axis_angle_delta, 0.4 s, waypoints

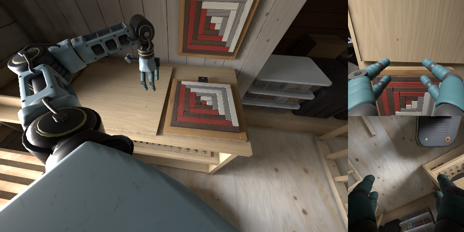R 310 -350 210, 0 0 -100, 0 100 0, 112, tips 19 -66 131, 19 66 131, -19 66 131, -19 -66 131. L 412 416 163, 0 0 -100, 86 51 0, 59, tips 18 38 131, 19 -37 131, -19 -38 131, -19 38 131. Base. Head 38 55. Camera 112 47 553, 45 35 -82, 61 -79 0

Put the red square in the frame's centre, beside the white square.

done
